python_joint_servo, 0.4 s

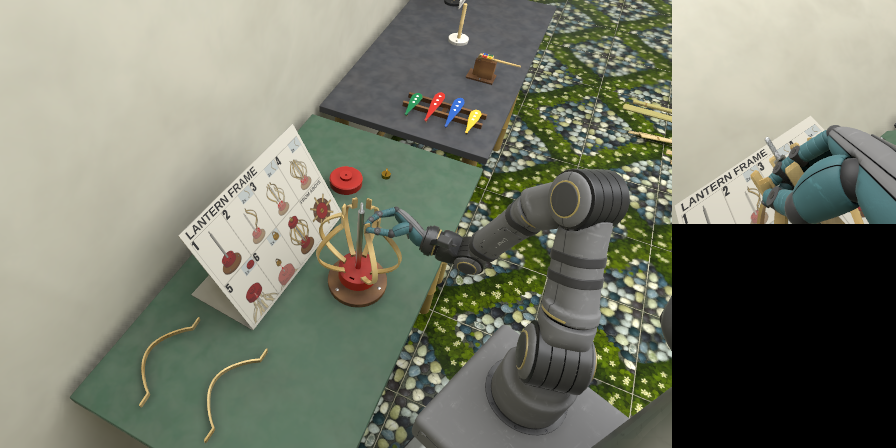R joints 58 29 31 138 125 71 -97, 482 -10 255, 53 85 -9, 84 -51 19, 0, tips 15 34 103, 19 46 105, 6 44 105. Torso joints 583. Base. Camera 49 503 1066, 46 -44 -77, -69 -72 0
arm.servo_j([1.005, 0.506, 0.537, 2.411, 2.188, 1.244, -1.693])
arm.gripper.move(0.000)
arm.move_thumb(0.015, 0.034, 0.103)
arm.move_index(0.019, 0.046, 0.105)
arm.move_middle(0.006, 0.044, 0.105)
torso.move(0.583)
base.move(0.000, 0.000, 0.000)

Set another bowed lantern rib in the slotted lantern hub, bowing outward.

arm.servo_j([1.005, 0.504, 0.537, 2.410, 2.188, 1.241, -1.691])
arm.gripper.move(0.003)
arm.move_thumb(0.015, 0.031, 0.103)
arm.move_index(0.019, 0.048, 0.105)
arm.move_middle(0.007, 0.046, 0.105)
